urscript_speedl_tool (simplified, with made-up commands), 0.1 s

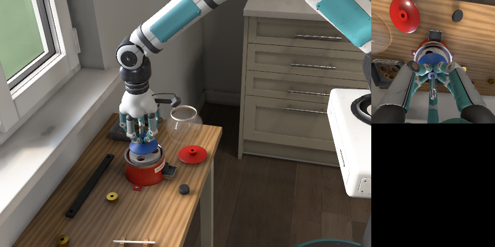R -141 672 910, 0 100 0, -90 0 -44, 18, tips 0 -16 146, 14 -5 145, 9 13 145, -11 15 146, -17 -5 145. Base. Camera 801, -2 57 82, 100 4 0

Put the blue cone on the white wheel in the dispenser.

speedl(in_tool([0.000, 0.000, 0.000, 0.00, 0.00, 0.00]), a=5)
rq_move(203)
set_thumb([0.000, -0.038, 0.004])
set_index([0.052, -0.021, 0.008])
set_middle([0.023, 0.032, 0.007])
set_ring([-0.022, 0.033, 0.002])
set_little([-0.047, -0.016, 0.007])
set_base([0.000, 0.000, 0.00])
